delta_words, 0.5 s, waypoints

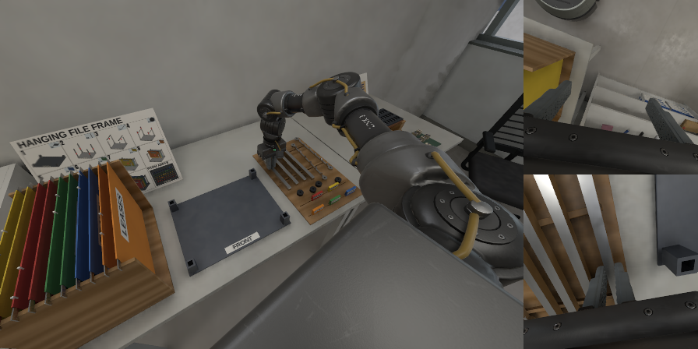R 41 616 630, 0 100 0, -86 0 -51, 13. L -569 341 -70, 0 100 0, -79 0 -62, 110. Base. Head -38 47. Camera 643, 0 73 68, 100 0 0

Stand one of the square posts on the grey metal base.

R left 4 up 52 near 1 ccw 1 close 13 L right 0
